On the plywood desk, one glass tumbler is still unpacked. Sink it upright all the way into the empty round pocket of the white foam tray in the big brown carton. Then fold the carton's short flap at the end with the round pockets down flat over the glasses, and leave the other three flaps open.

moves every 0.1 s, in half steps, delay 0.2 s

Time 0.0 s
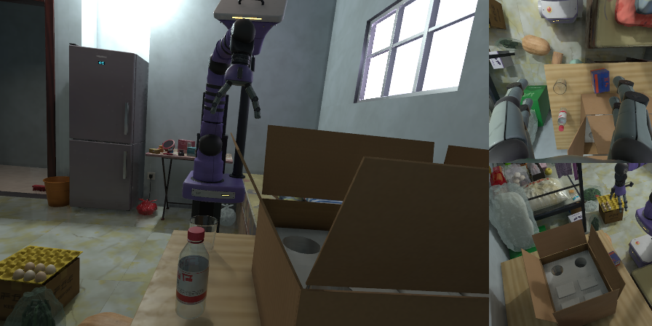C509 R493496472500600500600500507126t518426647i518574647m482574647r482426647e468444550

hold
R498504496501504498500t500506500i500494500m500494500r500506500
R497508490502508497500t500512500i500489500m500489500r500511500
R493518479505516494500t500511500i500489500m500489500r500511500
R489528466509528492500t500503501i500494502m500494502r500506502
R486542453512540489500t500514502i500477503m500477503r500523503
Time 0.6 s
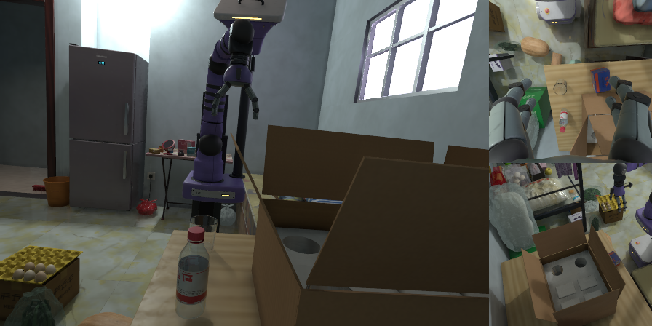C509 R492497471501600501600499504120t518432647i518568647m482568647r482432647e468444549

R485556448514548486500t500499499i500499499m500499499r500501499
R485564445515552484500t500499499
R483568441516556482500t500501500i500499499m500499499r500501499
R484568444516556482500t500499500i500505499m500505499r500495499
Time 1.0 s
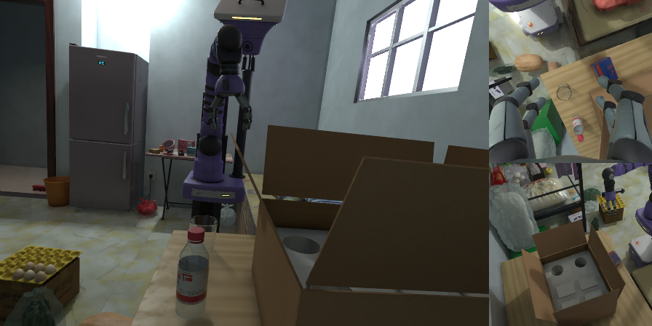C509 R490508460513599509595490469095t518442648i518553649m482553649r482447649e468447538

R484570449516556482500t500500499
R486572453516554482500
R489576453515554484500t500499499
R488578454515556484500
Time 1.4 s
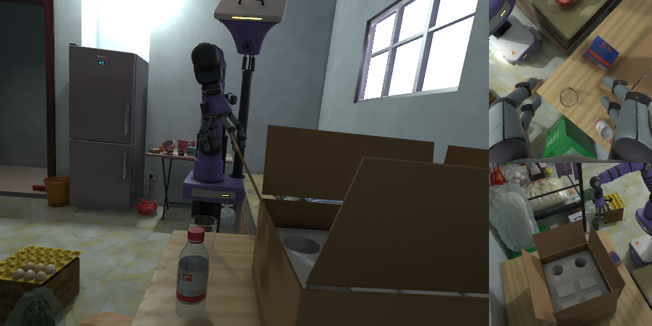C509 R487524448531594513571486431104t518440647i518559647m482559647r482441647e466453524

R487580459515556484500
R487582462515554481500
R491586467515554481500
R488576473514550486500
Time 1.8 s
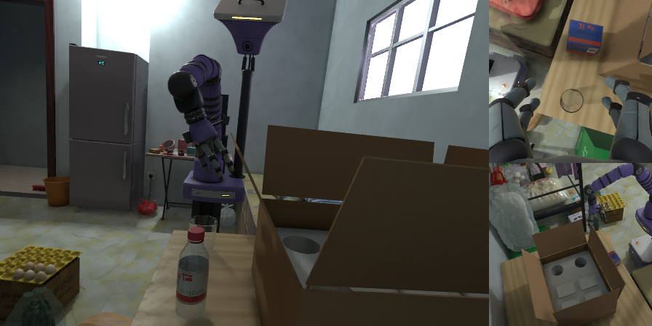C509 R485542438547588508534490406106t518439646i518561647m482561647r482439647e462460513

R489562478512540489500
R492546484507530491500
R496528489504520495500
R498512496501510498500
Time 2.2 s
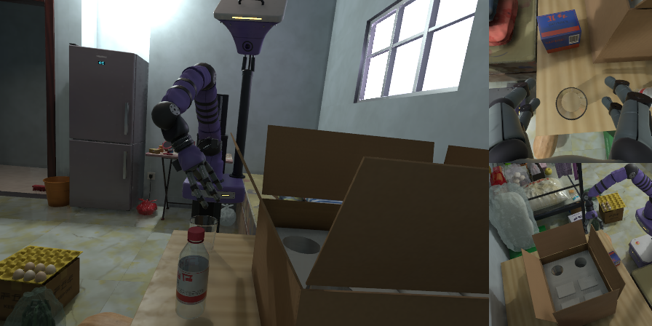C509 R482557431557582499499499400106t518439646i518561647m482561647r482439647e458466505

R500504500
hold
hold
R500500500
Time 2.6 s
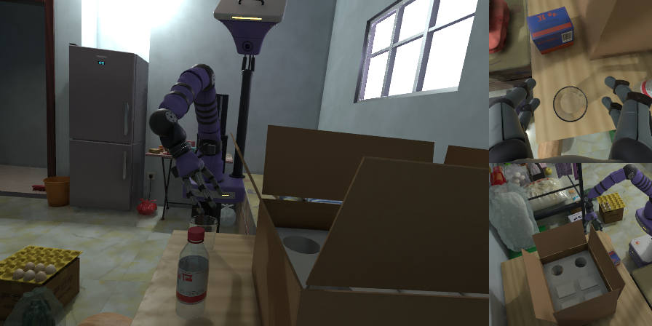C509 R482560430559581496492500400106t518439646i518561647m482561647r482439647e457467504

Rt500501501
R500502500t500505501i500496500m500496500r500504500
R497508500t500505500
R496520502
R495532503t500502500i500495501m500495501r500505501
R494540501t500513501i500478501m500478501r500522501
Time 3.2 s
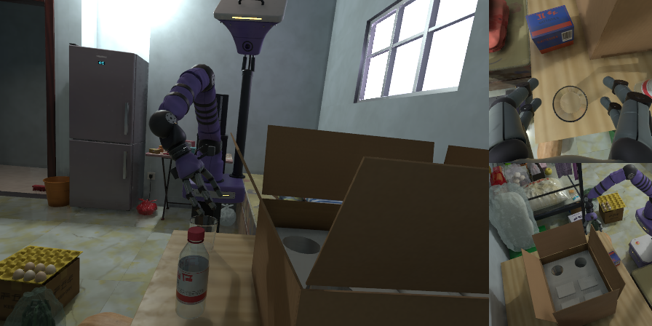C509 R482562430559581496493500400098t518444647i518558647m482558647r482442647e457467503

R496542499t500499500i500498500m500498500r500502500
R497534500t500511500i500483499m500483499r500517499
R499522502t500493499i500511499m500511499r500489499
R500512500i500509499m500509499r500491499
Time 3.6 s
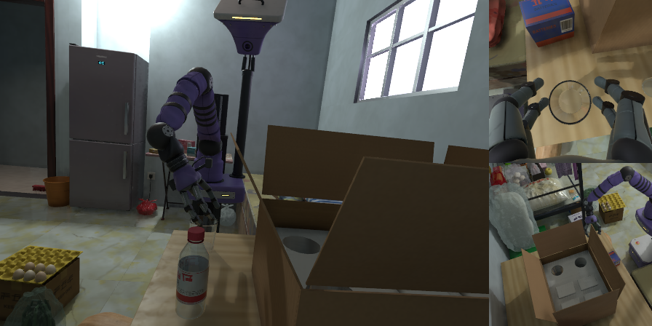C509 R481571430559581496493500400082t518449648i518547648m482547648r482453648e456471500

Rm500512499r500488499
Rm500506499r500495499
Rm500502500
Rt500502500
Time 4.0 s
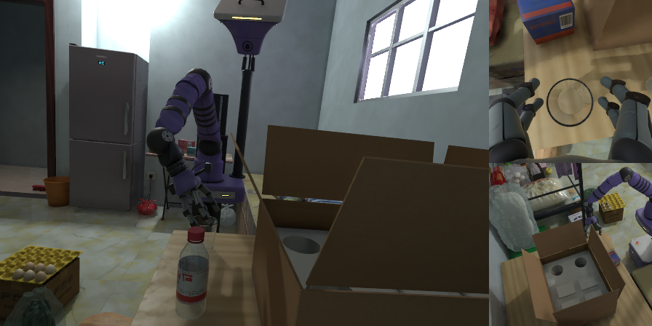C509 R481573430559581496493500400094t518445647i518555647m482555647r482444647e455472499

Rt500511500i500495500m500494500r500506500
R499500502t500513500i500489500m500489500r500511500
R500502503t500509500i500489500m500489500r500512500
R502502501t500504500i500489500m500489500r500512500
R500502500t500502500i500495500m500496500r500505500
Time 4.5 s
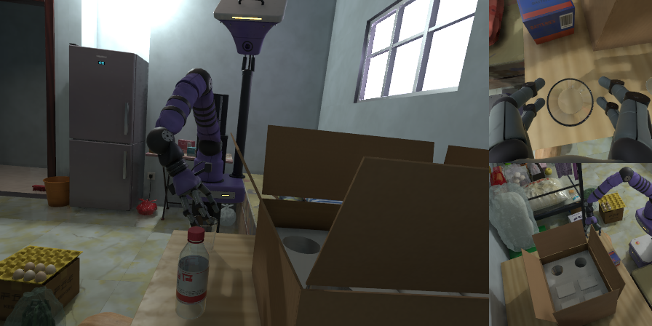C509 R481573431559581496493500400078t518455647i518549647m482550647r482450647e455472499

R500502500t500503500i500496500m500501500r500499500
R500502500t500496500i500495500m500494500r500507500
Rt500507499i500479496m500477497r500523497
Rt500519497i500464490m500460491r500540491
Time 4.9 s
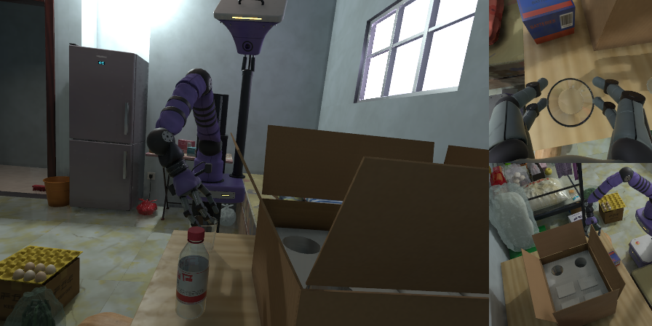C509 R481573431559581496493500400067t518458647i518542647m482546647r482453647e455472499

Rt500528494i500459485m500451485r500549485
Rt500495501i500516503m500496500r500505500
R500496500m500495500
R500486500r500506500e506486499
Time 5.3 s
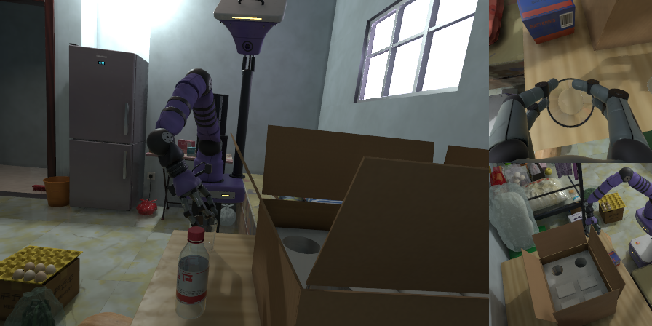C509 R481574431559581496493500400011t518479643i518505637m482543647r482456646e455472499

R500470500m500493499r500508500e507470498
R502456501t500499500m500492499r500509500e503458500
R499450502m500491499r500511500e500454503
R499444502m500490500e501452506
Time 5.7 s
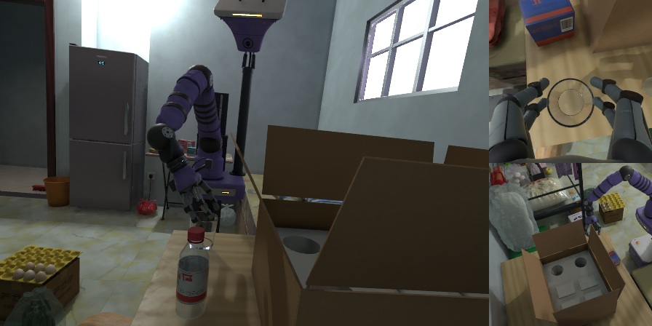C509 R481569431559581496493500400063t518460647i518539647m482545647r482455647e456469498

R500450500m500489500r500512500e500456503
R500456500m500488499r500513499e500460500
R500460500m500487499r500514499e500462500
R500462500m500486499e501464498
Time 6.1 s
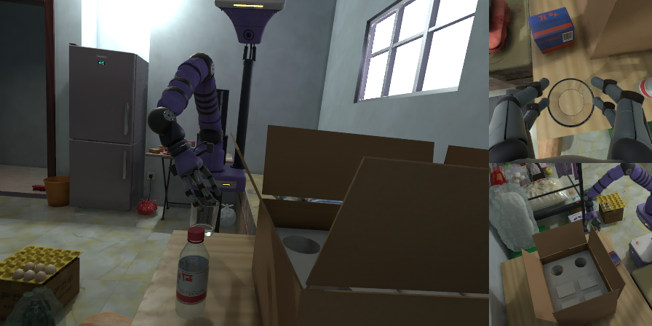C509 R481558431559581496493500400063t518460647i518539647m482545647r482455647e456459499

R500460500m500485499r500515499e500462500
R499462502m500484498r500516498e500462500
R499462502m500483498r500517498e500462500
R500462500m500482498r500518498e501462498
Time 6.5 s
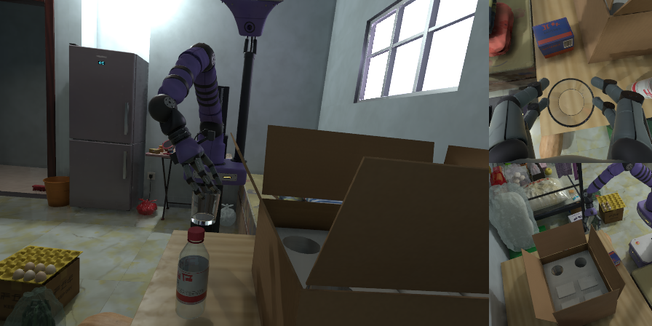C509 R481549431559581496493500400063t518460647i518540647m482545647r482456647e456450499

R500462500m500482498e500462497
R499468502m500481498r500519497e498464496
R499480502m500480498r500520497e498476496
Rm500479497r500521497
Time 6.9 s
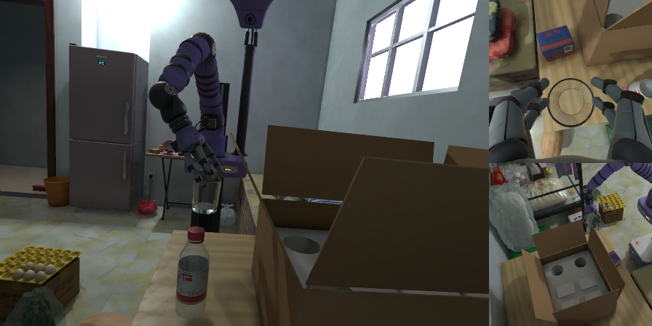C509 R481542431559581496493500400063t518460647i518540647m482545647r482456647e456442499

Rm500478497
Rm500477497r500522496
Rr500523496
Rm500476497
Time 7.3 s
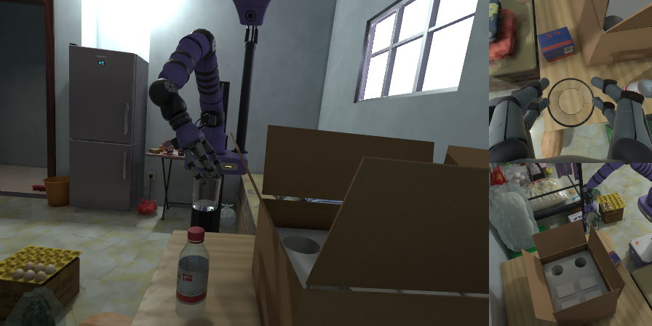C509 R481540431559581496493500400063t518460647i518540647m482545647r482456647e456439498

Rm500475496r500524496
Rm500474496r500525496
Rm500473496r500525495
R500494500m500473495r500526495
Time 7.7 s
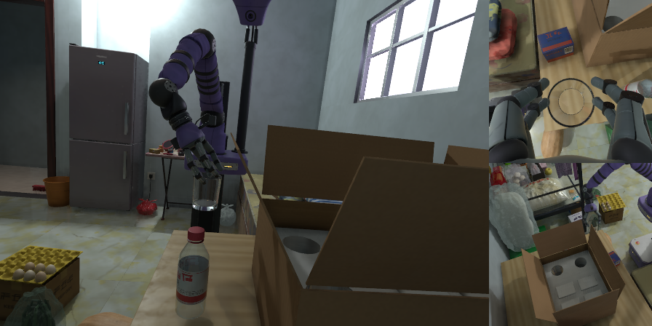C509 R481540431559581496493500400063t518460647i518540647m482545647r482456647e456439498

R503486500m500472495r500527495
R507472501m500471495
R512450502m500470495r500528495
R514430501500502500500m500470494r500529494
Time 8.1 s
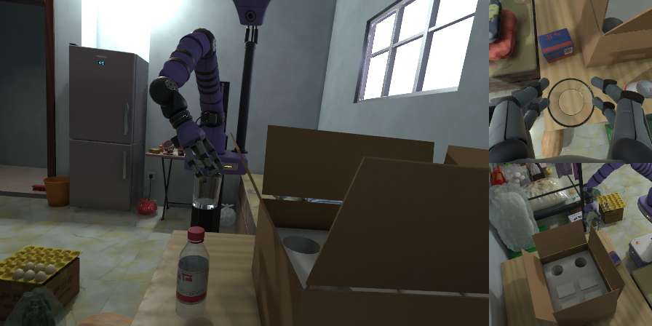C509 R482538431559581496493500400063t518460647i518540647m482544647r482456646e456438499

R520416501500504500500m500469494
R524404501500504500500m500468494r500530494
R525398497500504500500
R523396493500506500500m500467493r500531494
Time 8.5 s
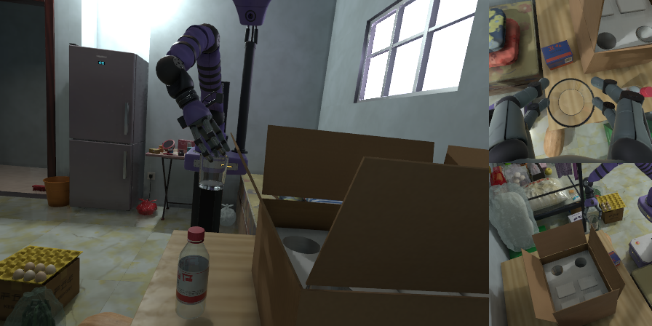C509 R485523431559581494491500400063t518460647i518540647m482544647r482456646e459432505

R527396486500508500500m500466493r500532493
R529396480500510500500
R529398470500512500500m500465492r500533493
R530404460500512500500m500464492
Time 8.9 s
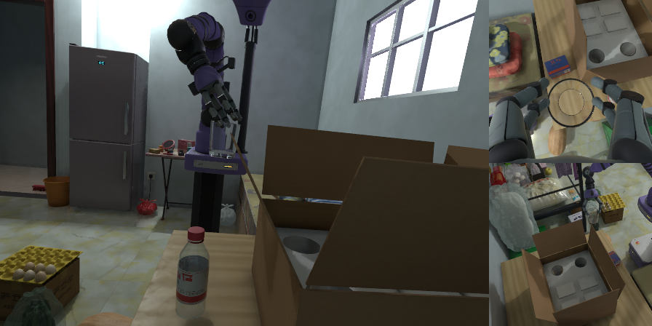C509 R491500428558581491485500401063t518460647i518540647m482544646r482456646e462426513

R535414449500514500500r500534492
R543434440500516497500m500463492r500535492
R548464426498516499500m500462491
R552496421500512500500r500536492
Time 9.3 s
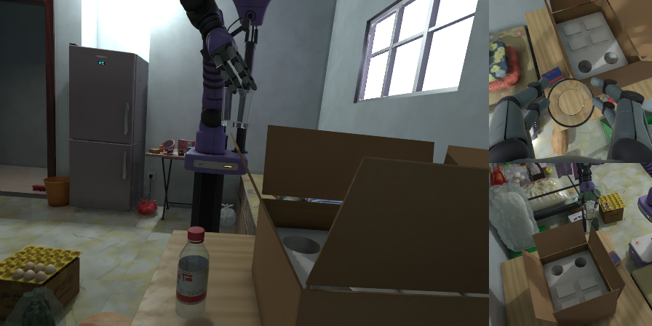C509 R499480418557581486475500403063t518460647i518540647m482544646r482456646e465427511

R555526424498510499500m500461491
R555546434498508499500m500460490r500537491
R557560448r500538491
R558574456m500459490
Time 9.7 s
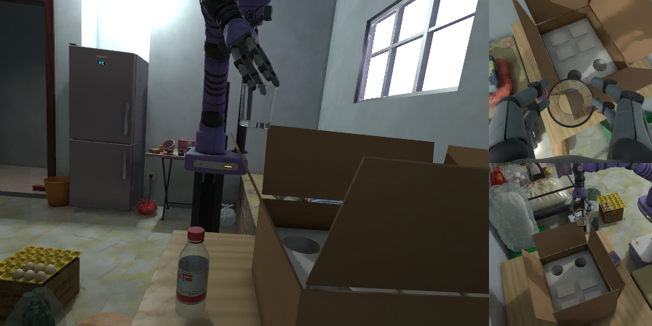C509 R510482401555581481466501406063t518460647i518540647m482544646r482456646e471440497

R555580467r500539490
R554586474m500459489
R553588481m500458489r500540490
R554588487
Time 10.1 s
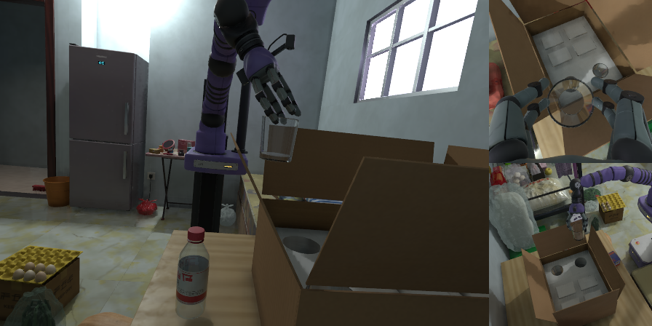C509 R523499392555581480466501406063t518460647i518540647m482544647r482456646e477455487

R551584490r500541490
R547580492r500541489
R540568488r500542489
R532552489
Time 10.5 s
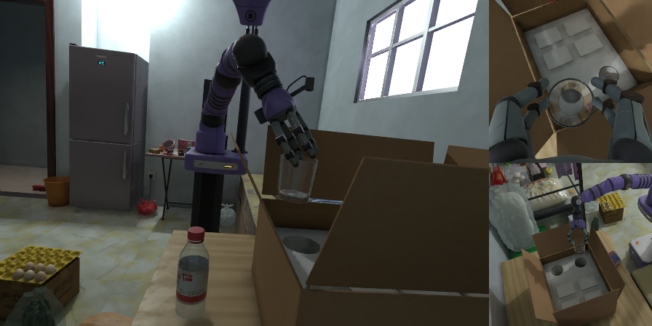C509 R535519389555581480466501406063t518460647i518540647m482544646r482456646e483465483

R519536492
R510520497
R503508500
hold
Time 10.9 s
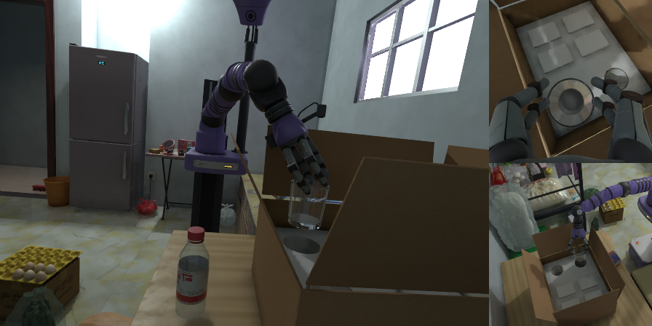C509 R541530387555581480466500406063t518460647i518540647m482544646r482456646e487476480

hold
R499506502
R497520500
R496532502
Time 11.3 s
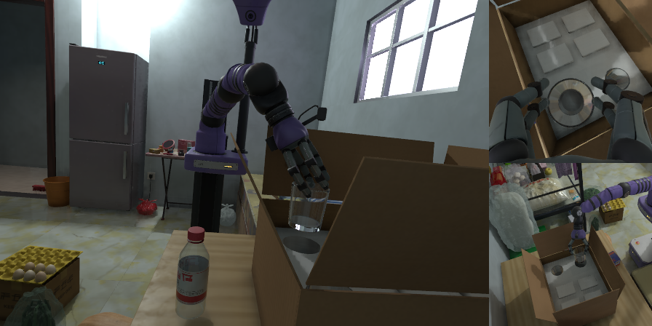C509 R541531387555581480466500406063t518460647i518540647m482544646r482456646e487477480

R493540505500498500500
R495544503
R497550500500498500500
R500558500e507530495
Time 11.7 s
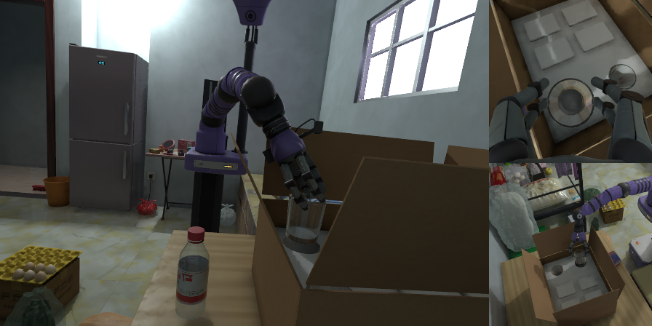C509 R541538387556581480466500406063t518460647i518540647m482544646r482456646e486477480

R500560500
R502556501
R502546501
R502532501
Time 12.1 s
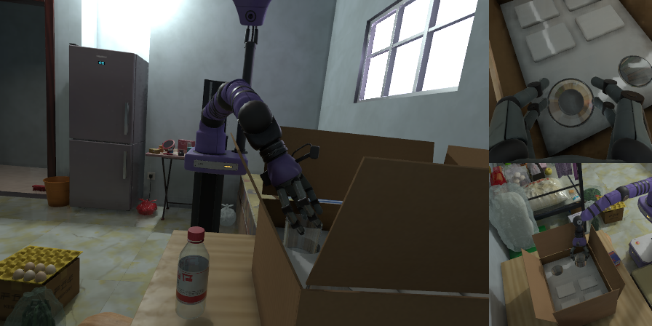C509 R541552387556581481467501406063t518460647i518540647m482544646r482456646e487483479

R502520501
R500508500
hold
hold
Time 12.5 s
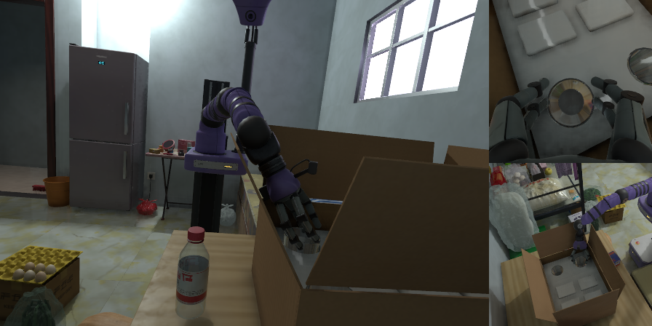C509 R541559387556581481467500406063t518460647i518540647m482544646r482456646e487488478

hold
hold
R499498502t500496500i500504500m500461491r500539491
R497500500t500491500i500510500m500466494r500534494
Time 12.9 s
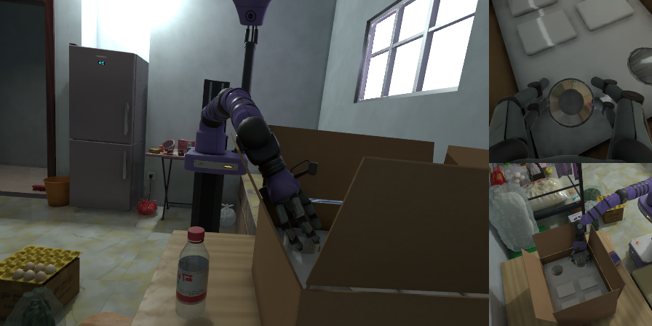C509 R541559387556581481467500406063t518460647i518540647m482544646r482456646e487488478

Rt500485500i500515500m500473497r500527497
R500496500t500483500i500518500m500480500r500520500
R502494501t500482500i500518500m500489504r500512504
R500494503t500485499i500517499m500497505r500503505
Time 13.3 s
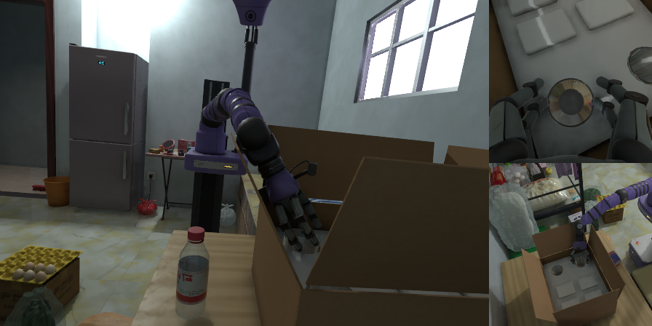C509 R541560387556581481467500406086t518449647i518551647m482544647r482456647e487489478

Rm500502504r500499504
Rt500495500i500505500m500506502r500494502
R500496500m500511500r500488500
Rt500499500m500519495r500480495
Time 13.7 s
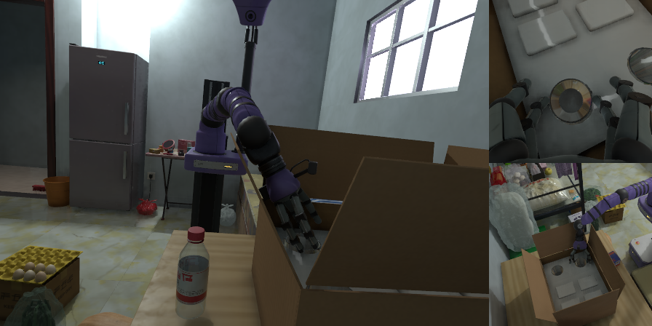C509 R541559387556581481467500406122t518431646i518569646m482546652r482454652e487488478

Rm500518495r500481495
Rt500507500i500498500m500513495r500487495
R498490499t500516500i500492500m500501497r500499497
R496478499t500517500i500489500m500492499r500508499
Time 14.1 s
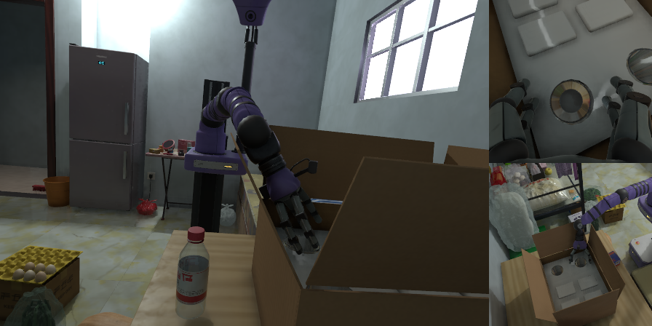C509 R541559387556581481467500406124t518430647i518570647m482565649r482435649e487488478

R492456497i500489499m500490499r500510499
R490436497i500490500m500489500r500511500
R485414493i500489500m500489500r500511500
R479400494t500502500i500488500m500488500r500511500
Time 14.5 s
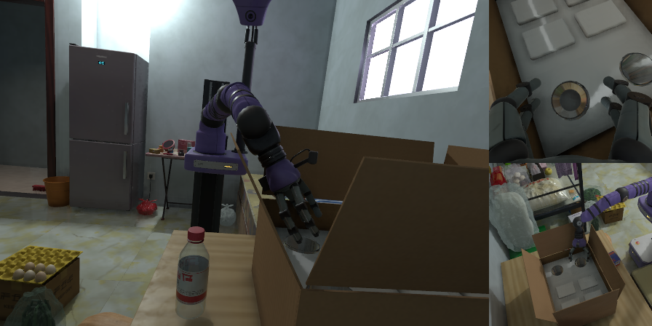C509 R540552387556581481467500406094t518448647i518557647m482558647r482442647e487485478

R469400501t500504500i500489500m500489500r500511500
R458402508t500506500i500489500m500489500r500511500
R449402510t500507500i500488500m500488500r500512500
R442408512500498500500t500508500i500488500m500488500r500512500
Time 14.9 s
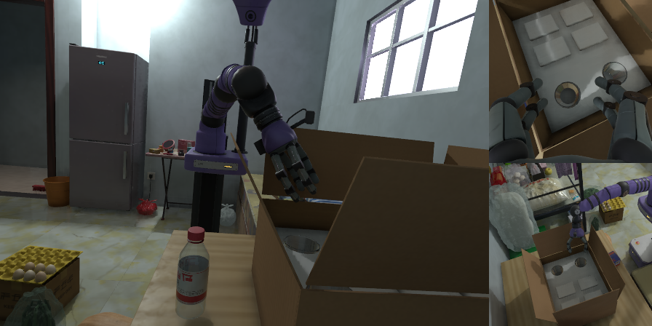C509 R534530386556581481467500406078t518451647i518545647m482545647r482454647e484477480

R436416513t500508500i500488500m500488500r500512500
R428424517t500509500i500488500m500488500r500512500
R419434522501498498500t500512500i500488500m500488500r500513500
R410442526t500512500i500494500m500494500r500506500
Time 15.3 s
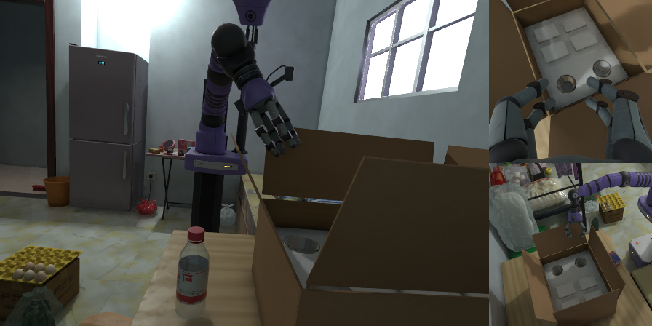C509 R521511389556581481468500405055t518460647i518531647m482531647r482468647e477463483

R408456529498498499500t500512500i500494500m500494500r500506500
R410470530498496499500t500503500i500495499m500495499r500506499e462452529
R403488525t500511496i500479493m500479493r500521493
R401508516501498498500t500504500i500499500m500499500r500501500
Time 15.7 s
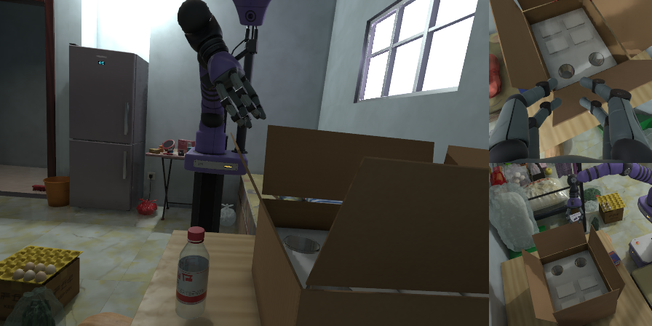C509 R501499395557580481469500405031t518475647i518522647m482522647r482478647e467451489

R416528503501496498500t500509498i500491497m500490497r500510497
R439544490t500500502i500510503m500509503r500491503
R476560473500498500500t500499501m500507502
R505566461498498499500r500492502
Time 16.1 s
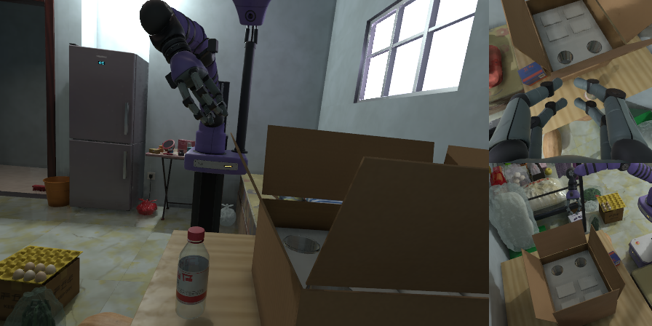C509 R481502397559579483471500404014t518482645i518512644m482512644r482488645e457448491

R527566460
R536556467
R546526480
R556500494
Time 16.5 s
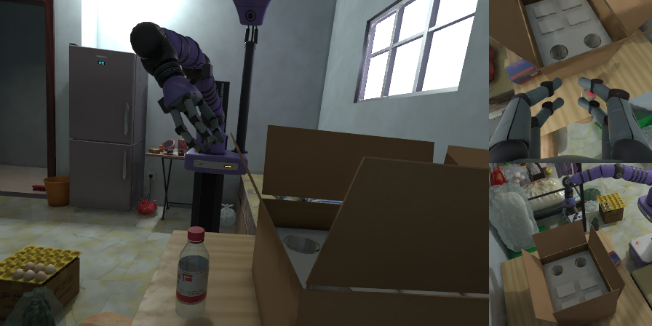C509 R483517389559579483472500404024t518480646i518520646m482520647r482481646e456461483

R573476504
R586462507
R597470506
R603486505
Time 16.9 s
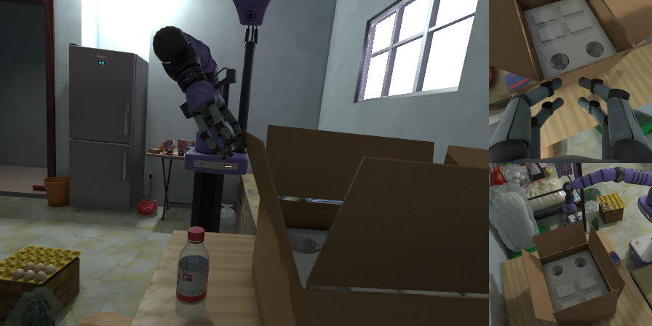C509 R497516388559579483472500404024t518480647i518520646m482520647r482480646e462464482

R603508508
R602526510
R593542508
R582554506
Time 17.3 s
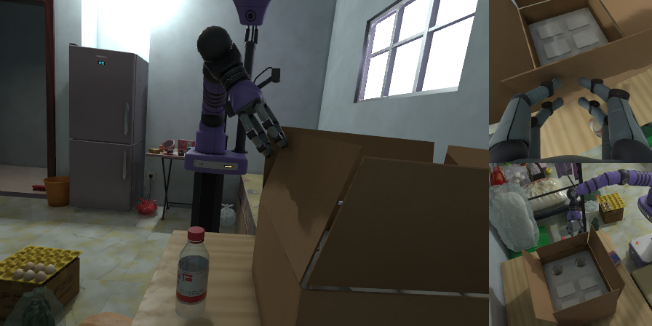C509 R517514389559579483472500404024t518480646i518520646m482520647r482480646e473462483

R565568505
R549574506
R533568503
R520556501
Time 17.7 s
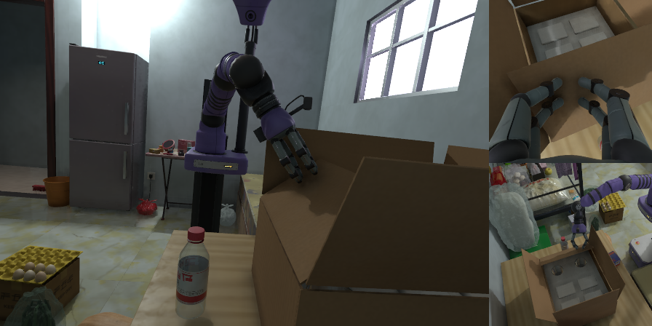C509 R537528391559579483472500404024t518480646i518520646m482520647r482480646e482467483

R511542499
R507526501
R503512500
hold
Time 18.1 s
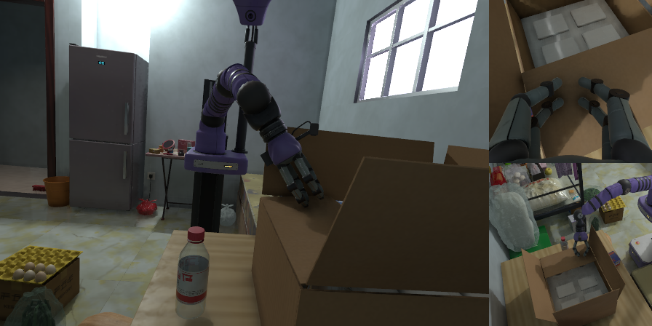C509 R541539391559579483472500404024t518480646i518520646m482520647r482480646e485472481

hold
R499498502
hold
hold
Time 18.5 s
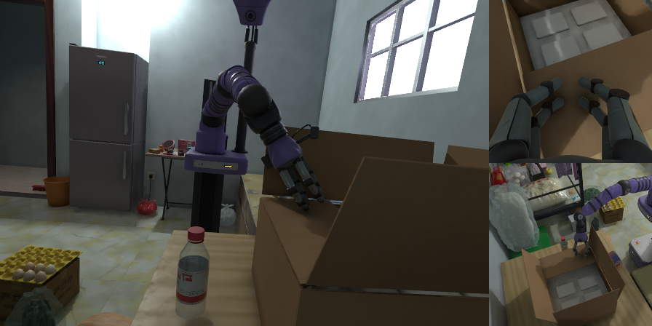C509 R541541391559579483472500404024t518480646i518520646m482520647r482480646e485473481

R495492496t500497500i500503500m500503500r500497500
R486482492t500491500i500509500m500509500r500491500
R472470488t500486500i500514500m500514500r500486500
R457458486t500483500i500517500m500517500r500483500
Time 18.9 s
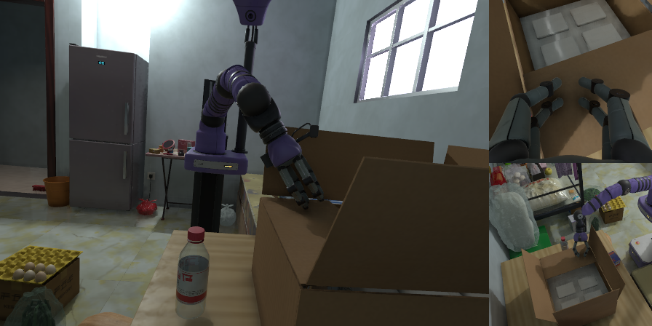C509 R541539391559579483472500404027t518479647i518521646m482521647r482479646e485473481

R439444490t500483500i500518500m500518500r500482500
R428438494t500483500i500519500m500519500r500481500e469472504
R420438501t500482500i500519500m500519500r500481500
R417438505t500482500i500519500m500519500r500481500
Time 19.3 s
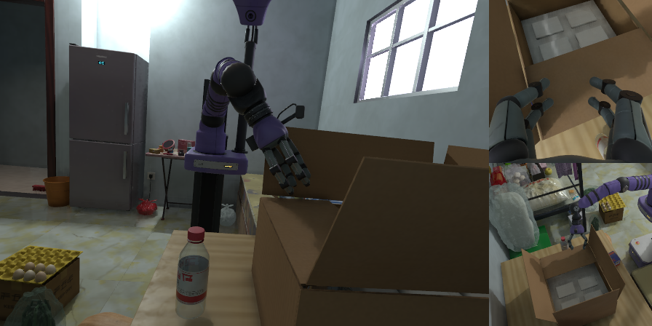C509 R529529388559579483472500404066t518459647i518540647m482540647r482460647e480471481

R414436511t500484500i500519500m500519500r500481500
R418434517t500488500
R425432524t500492499m500507499
R431434532
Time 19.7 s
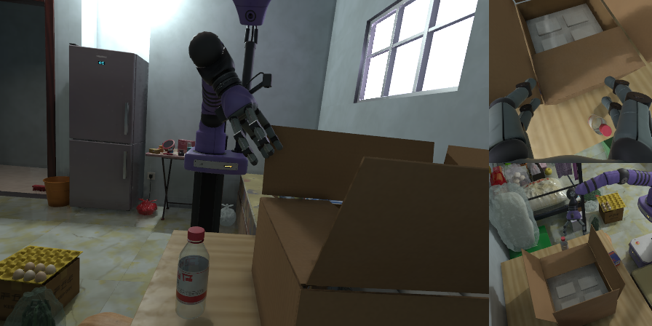C509 R511515390559579482472500404111t518437647i518564647m482564647r482437647e471462483

R450444540t500499500
R466456542
R483470535
R491484524
